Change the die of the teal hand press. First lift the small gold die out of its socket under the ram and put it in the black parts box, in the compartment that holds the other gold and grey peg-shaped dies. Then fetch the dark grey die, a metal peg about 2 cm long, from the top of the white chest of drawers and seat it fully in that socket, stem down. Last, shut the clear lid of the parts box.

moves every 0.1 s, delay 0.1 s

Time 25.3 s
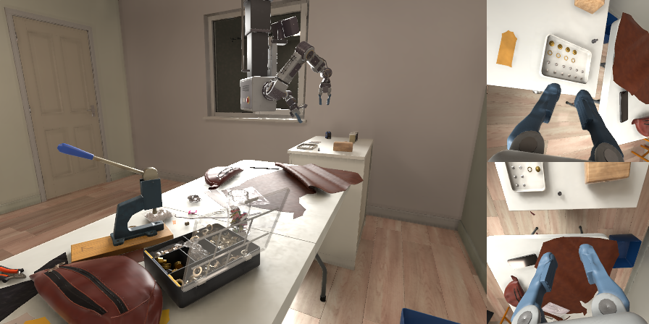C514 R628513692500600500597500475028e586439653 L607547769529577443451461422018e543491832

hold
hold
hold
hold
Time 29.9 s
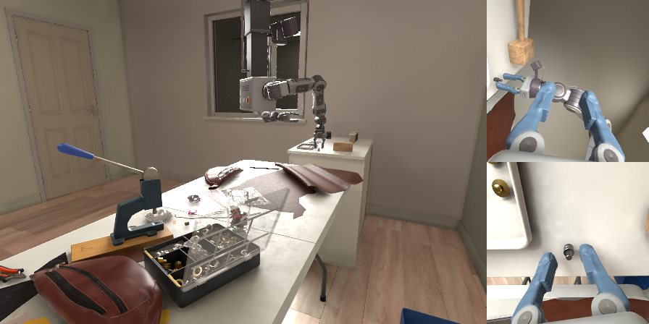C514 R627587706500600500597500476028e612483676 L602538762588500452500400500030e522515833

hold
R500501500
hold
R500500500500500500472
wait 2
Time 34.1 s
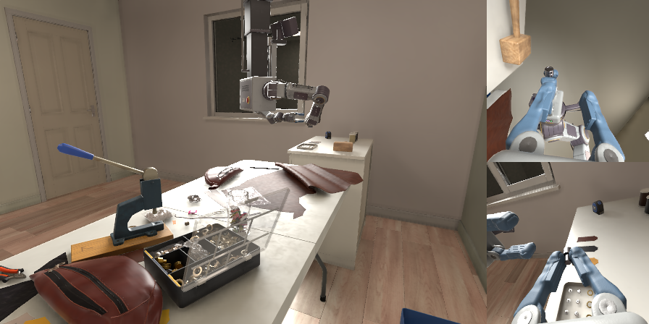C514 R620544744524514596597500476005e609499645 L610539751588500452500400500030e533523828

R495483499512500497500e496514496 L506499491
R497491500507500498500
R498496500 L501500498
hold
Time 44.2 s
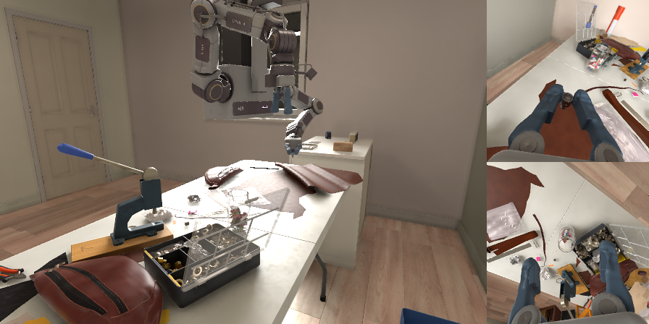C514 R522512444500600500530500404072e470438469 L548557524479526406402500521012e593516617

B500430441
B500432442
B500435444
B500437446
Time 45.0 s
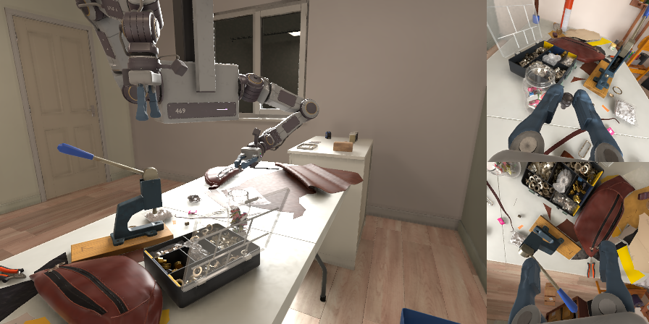C514 R443512404500600500497500400072e402438445 L493557471450526418415500552012e566516545

B501453461
B501457464
B501462467
B501466471
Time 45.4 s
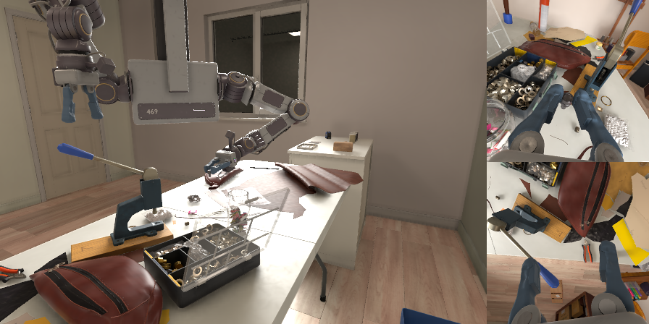C514 R411512396500600500485500401072e376438442 L469557457440526424421500562012e551516522

B501470475
B501475478
B501479482
B501484486
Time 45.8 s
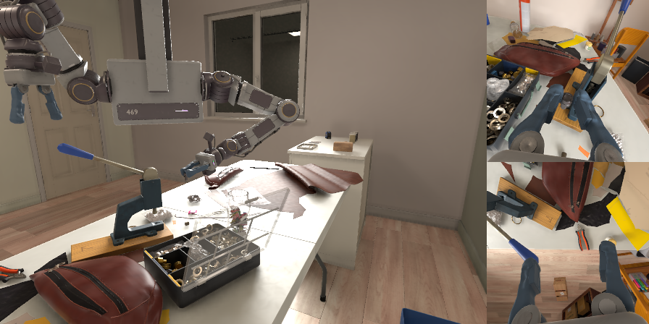C514 R390512394500600500477500403072e359438442 L453557450434526429427499568012e539516507

B500488490
B500493494
hold
hold
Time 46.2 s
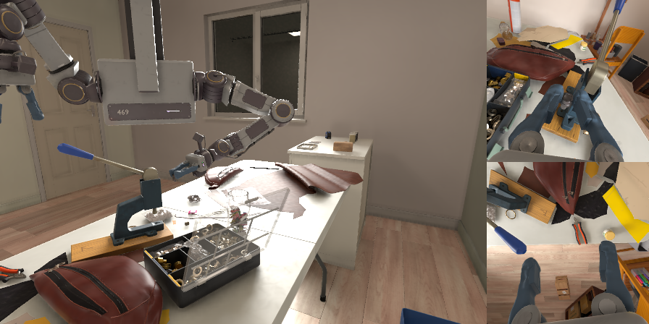C514 R382512393500600500474500403072e352438442 L446557447432526431429499570012e534516502

hold
hold
hold
hold
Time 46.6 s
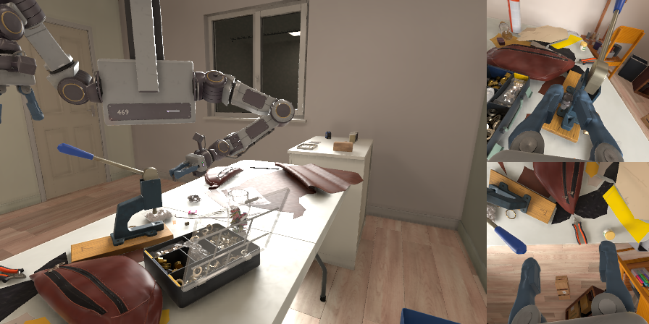C514 R382512393500600500474500403072e352438442 L447557447432526431429500570012e534516502

L499506502
L498514505
L495528511500499500500
L493541516
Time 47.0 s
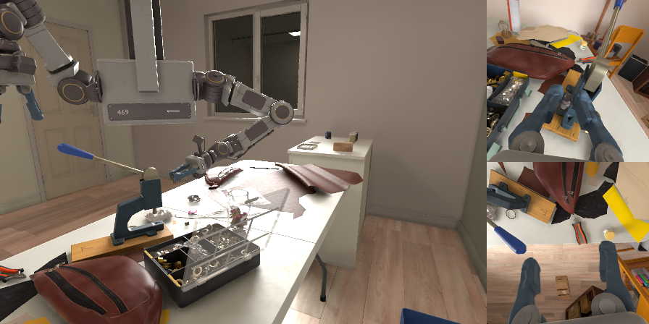C514 R382512393500600500474500403072e352438442 L446560448432526431429500570012e534517502

L491551520499498500500
L490556521
L488554516
L486547508500499499500
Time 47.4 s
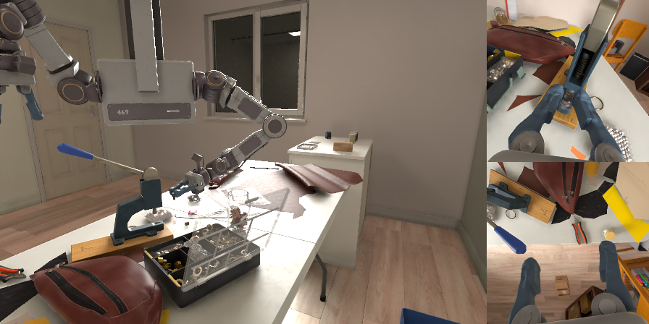C514 R382512393500600500474500403072e352438442 L443577454433525430428500569012e528527500

L485536498
L486525491
L489514490e488512497
L493507492e493507499
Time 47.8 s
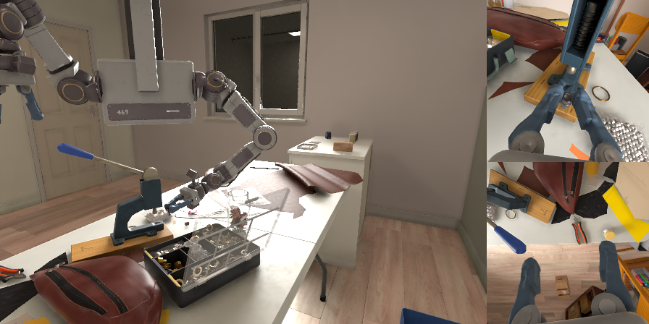C514 R382512393500600500474500403072e352438442 L438589454434525430427501569012e520537498

Le497503500
hold
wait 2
L498499498
L496500496
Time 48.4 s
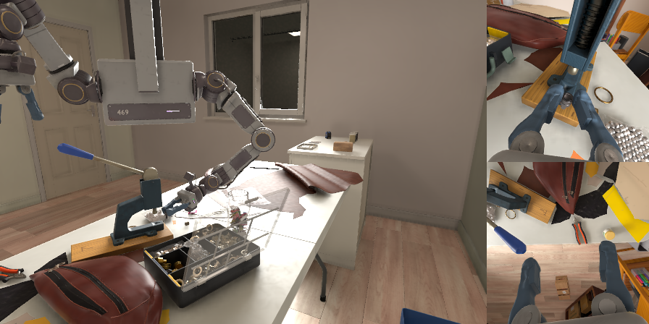C514 R382512393500600500474500403072e352438442 L437590452434526430427501569012e518539497

L492500493
L489500490
L487501488
L487501488
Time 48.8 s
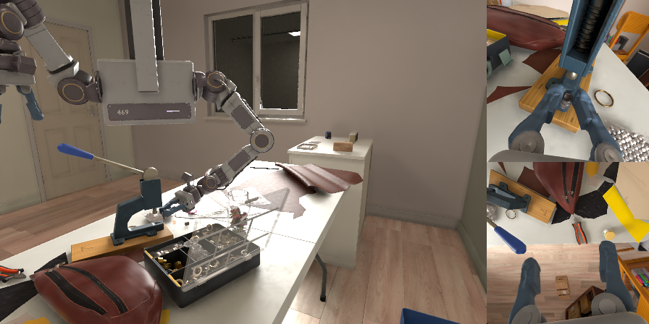C514 R382512393500600500474500403072e352438442 L435590450434526430427500569012e517540496

L489501489
L491501491
L495501494
L497501496
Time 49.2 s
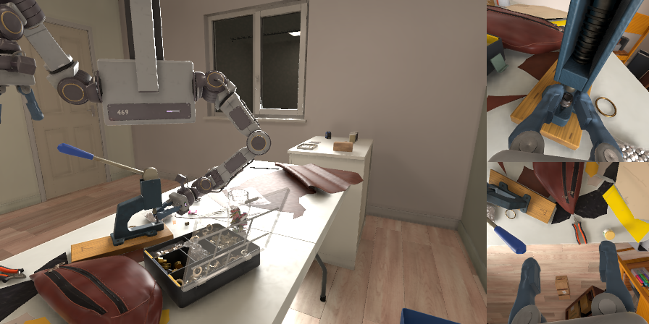C514 R382512393500600500474500403072e352438442 L431590446434526430427501569012e514541493

hold
hold
L500501500
hold
L500502500
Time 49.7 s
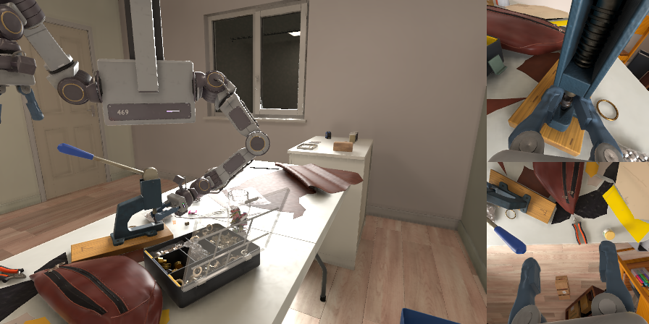C514 R382512393500600500474500403072e352438442 L430591445434526430427501569012e513542492

L500503500
hold
hold
hold
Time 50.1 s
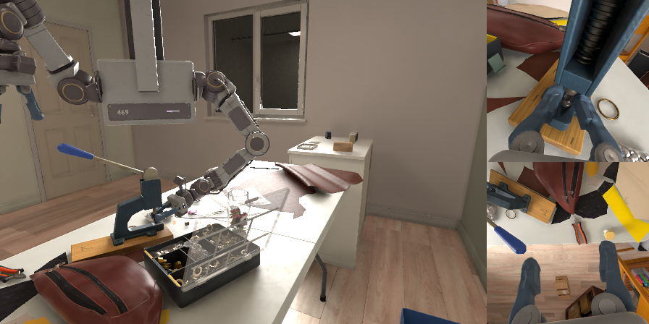C514 R382512393500600500474500403072e352438442 L430592445434526430427501569012e513542492

L500501500
L500502500
L500504500
L500505500
L500505500
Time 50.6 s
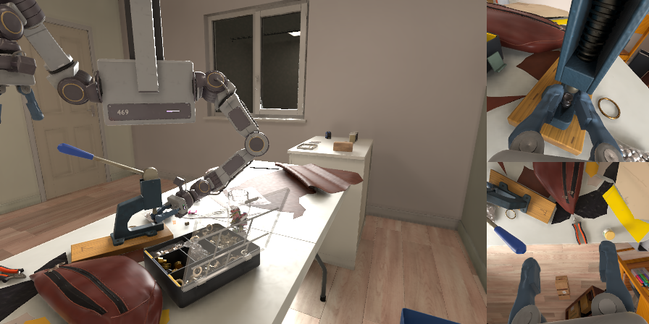C514 R382512393500600500474500403072e352438442 L430592445434526430427501569012e512542492

hold
L499502500
hold
hold
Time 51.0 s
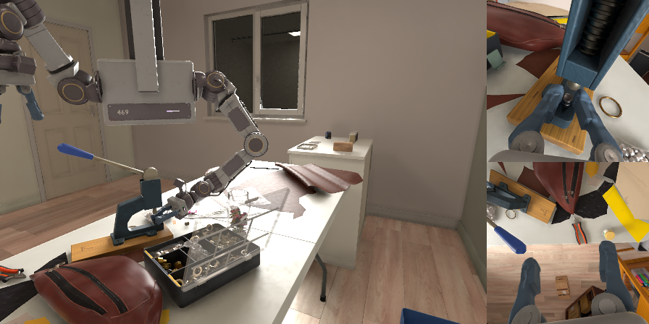C514 R382512393500600500474500403072e352438442 L430594445434526430427501569012e512543492

hold
L501500500500500500518
hold
hold
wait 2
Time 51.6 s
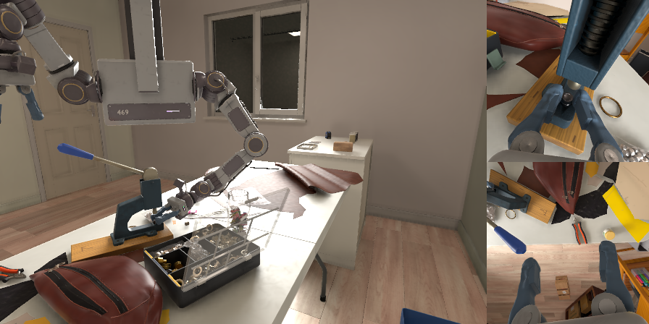C514 R382512393500600500474500403072e352438442 L430594445434526430427500569016e512543492

hold
hold
hold
L502500503
L505499506
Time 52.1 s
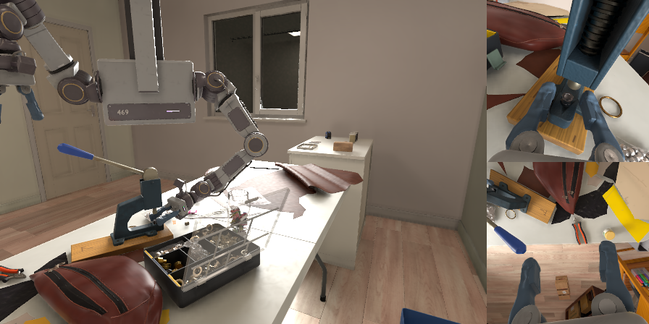C514 R382512393500600500474500403072e352438442 L430594445434526430427501569030e512543492

L510498511
L515497516
L520493518
L525488517501500498514
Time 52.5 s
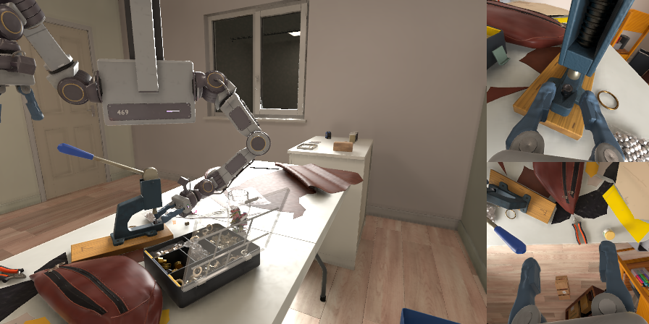C514 R382512393500600500474500403072e352438442 L434593449434526430427500569030e514542494

L529479511502500496500
L532469502503500493500
L534460491504500491500
L534456481504500490500e535449509
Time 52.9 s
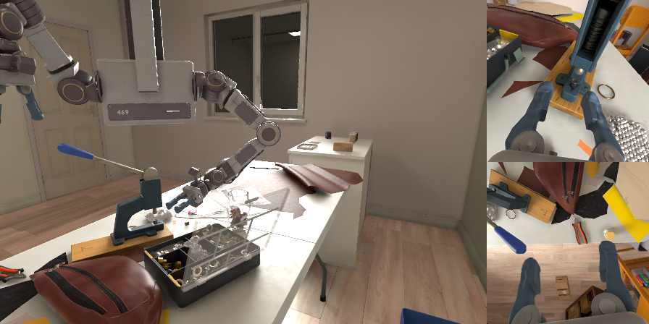C514 R382513393500600500474500403072e352438442 L444585453436532430427502568039e523534498

L534455472505500489500
L533456466505500488500
L532457462505500487500
L532458460505500487500
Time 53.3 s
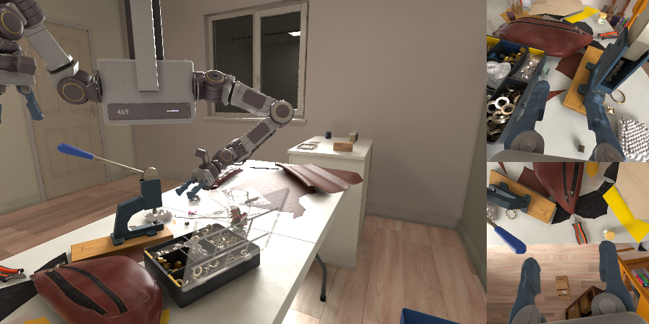C514 R382513393500600500474500403072e352437442 L455571443441544433428508569044e534516500

L532459459505500487500
L533459459506500487500
L534460459506500487500
L535461459506500487500
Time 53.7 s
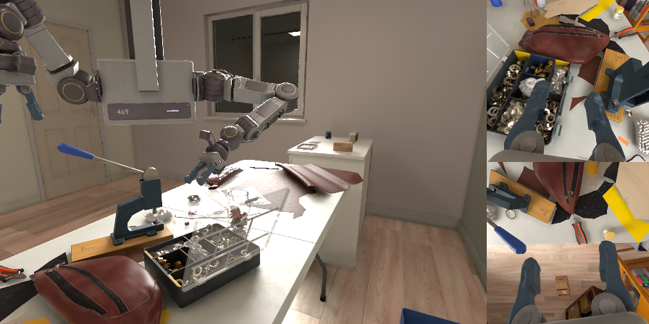C514 R382513393500600500474500403072e352437442 L466557430448556436430514570044e538502500

L536466457506499487500
L537472455506499488500e496480475
L538479452506499488500e494485470
L539486450506500489500
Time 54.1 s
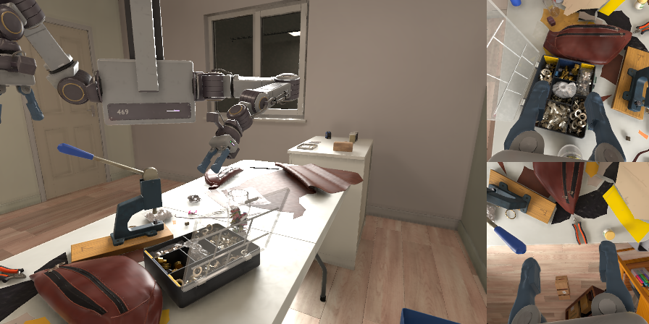C514 R382513393500600500474500403072e352437442 L478546415457567440432519570044e538493495

L540490449505500489500
L540492448505500490500
L541495448504500490500
L540498449504500492500
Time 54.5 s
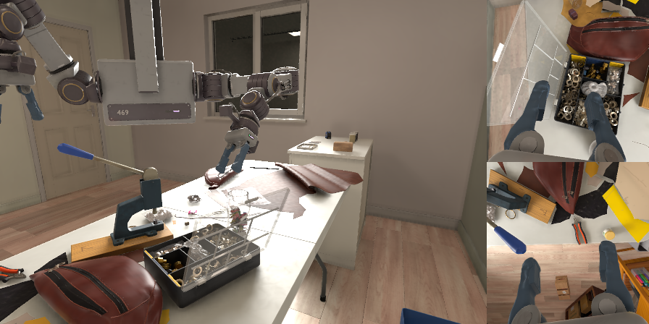C514 R382512393500600500474500403072e352438443 L492542398466575444434523572044e535488484

L538502451503500494500
L535504455
L527506465
L518506475
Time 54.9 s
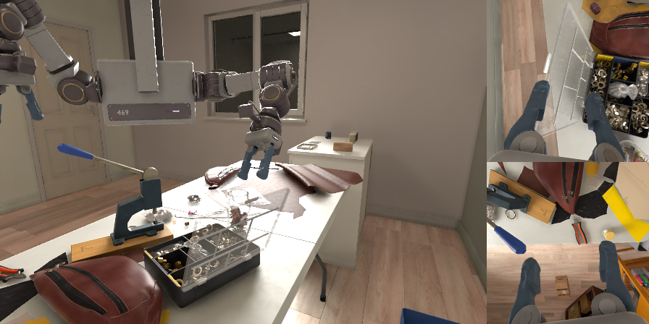C514 R382512393500600500474500403072e352438443 L505541382470579447435524572044e528485471

L509505487
L504504494
hold
hold
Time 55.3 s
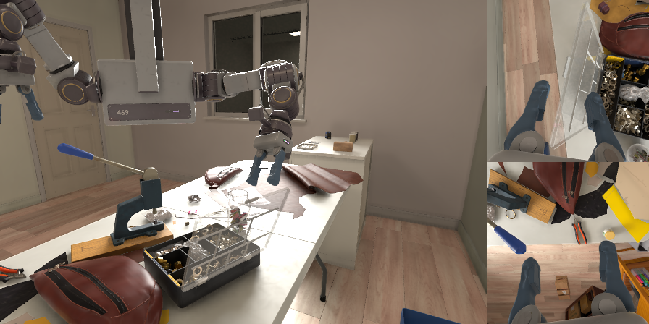C514 R382512393500600500474500403072e352438443 L509543378470579447435524572044e524486465

hold
hold
L499503498
L498507497
L496514494
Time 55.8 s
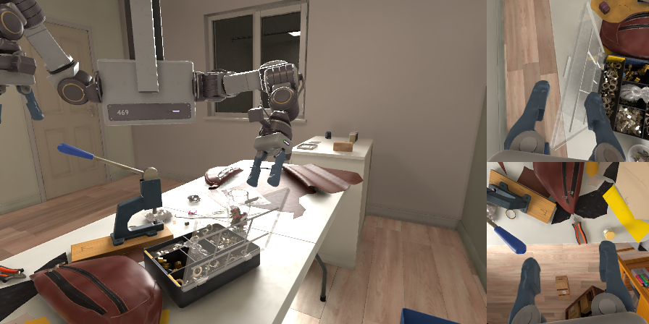C514 R382512393500600500474500403072e352438442 L509543378471579447436525572044e524486465

L495520492500501500486
L492523493
L489521496499500499500
L485515505498500498500
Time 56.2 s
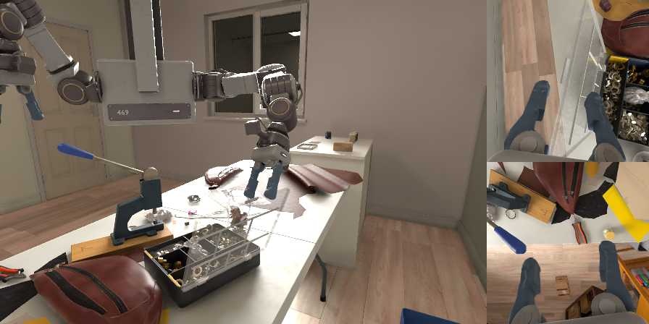C514 R382512393500600500474500403072e352438443 L507550375470579447436525573042e522489462

L480507513497500498500
L477499521496500497500
L474495526496500496500
L473495528495500495500
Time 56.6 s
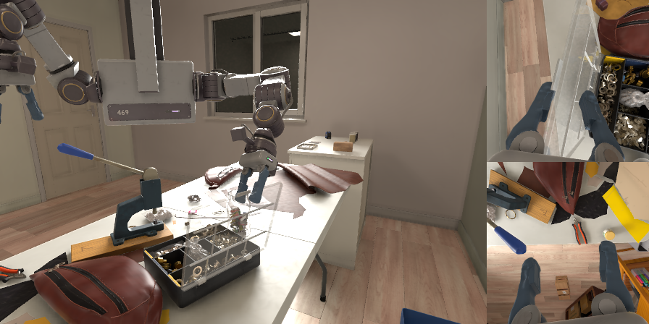C514 R382512393500600500474500403072e352438442 L500552379473578444437529572030e525490465

L472496529494500495500e514503519
L471497529492500494500
L470498530492501493510
L469501531491501492500
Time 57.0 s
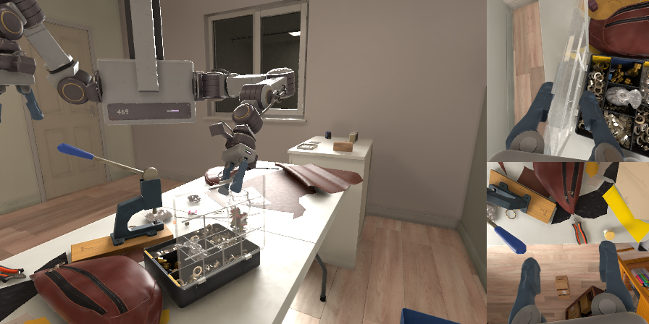C514 R382512393500600500474500403072e352437442 L491550389478575438439539569030e529491472

L468505532490501492500
L467512532489500491500
L467519533489500491500
L467525531490500492500
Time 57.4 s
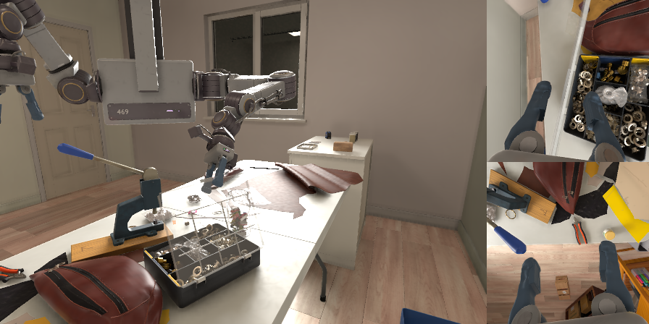C514 R382512393500600500474500403072e352437442 L480552400486569429444553564040e531492475

L469531530491500492500
L473535527492500493500
L476539525494500495500
L481540521496500497500
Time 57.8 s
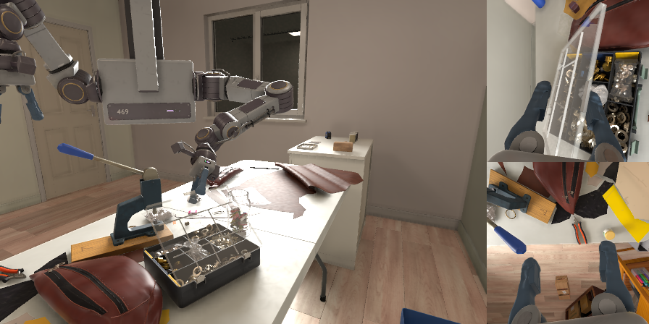C514 R382512393500600500474500403072e352437442 L469563409491563423450564558040e529501473

L485540517498500498500
L488538512e479528485
L490535509
L492530507499500500500
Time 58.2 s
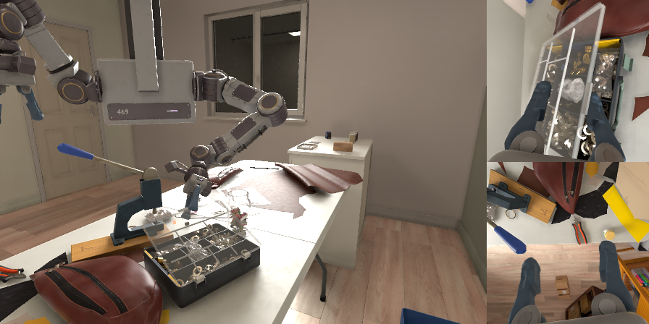C514 R382513393500600500474500403072e352437442 L464577415493561421451567556040e523511468

L493526506
L493520506
L492515506
L492511507
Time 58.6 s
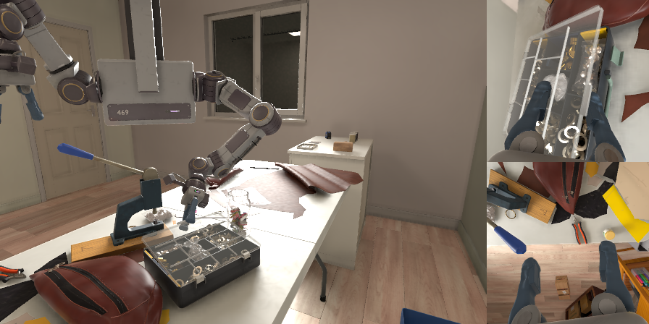C514 R382512393500600500474500403072e352438442 L461585417493561421451567556040e517518465

L492509507
L492508508
L492508509
L492508510
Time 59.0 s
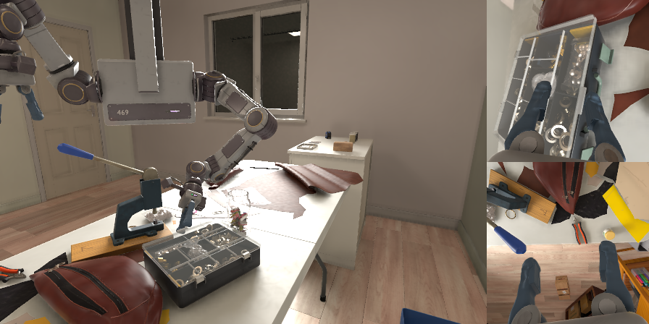C514 R382512393500600500474500403072e352438442 L458588420493561421451567556040e514521463

L492509509
L494510507
L495511505
L497511503
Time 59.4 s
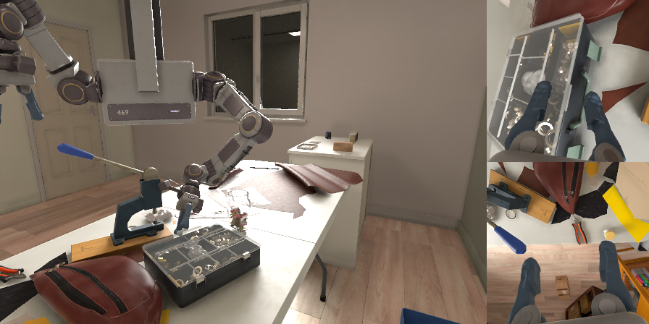C514 R382512393500600500474500403072e352438442 L456591423493561421451567556040e510524462

L499510501
L500508500
L500506500
hold
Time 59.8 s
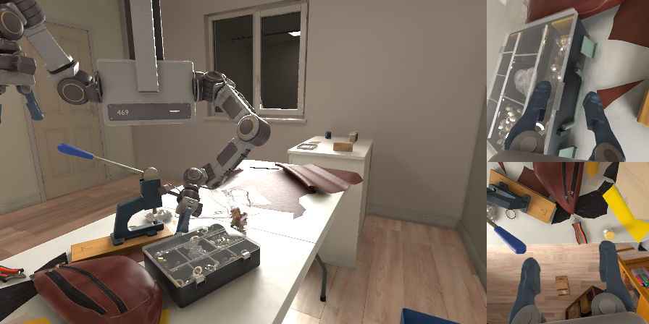C514 R382512393500600500474500403072e352438442 L455594423493561421451567556041e508526463

hold
hold
L501498499
L503491497501500500531
L506479493
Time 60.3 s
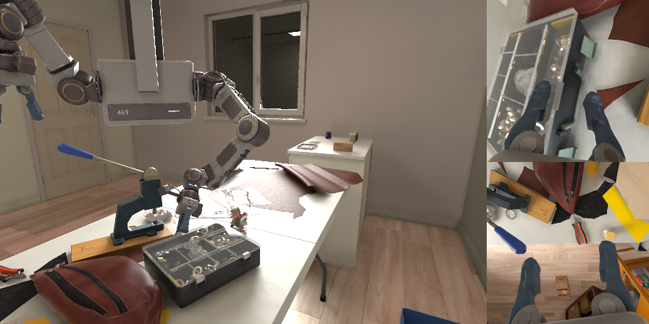C514 R382513393500600500474500403072e352438442 L455594423493560420451568555041e508527463

L509467490
L510460488
L510459488
L508466490
